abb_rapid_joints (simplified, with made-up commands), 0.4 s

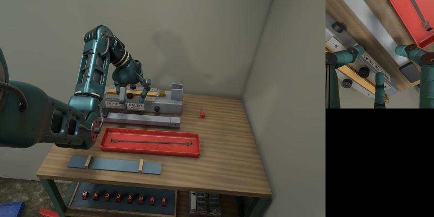R joints 5 32 92 -38 -103 -127, 549 -107 86, 1 0 -100, -28 96 -1, 64, tips 0 -40 152, 35 20 152, -35 20 152. Torso joints 653. Base. Camera -88 -204 574, 78 -3 -63, 0 -100 4
MoveAbsJ [5.0,32.5,91.7,-38.1,-103.2,-127.4], v10, fine, tool0;
g_MoveTo 64.0;
Set_thumb [0.0,-40.1,152.2];
Set_index [34.9,20.2,152.2];
Set_middle [-35.1,20.3,152.3];
Set_torso [653.3];
Set_base [0.0,0.0,0.0];

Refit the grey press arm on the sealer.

MoveAbsJ [6.0,27.3,97.3,-34.0,-98.9,-134.4], v60, fine, tool0;
g_MoveTo 64.4;
Set_thumb [0.0,-40.2,152.2];
Set_index [35.8,20.5,152.8];
Set_middle [-36.0,20.6,152.9];
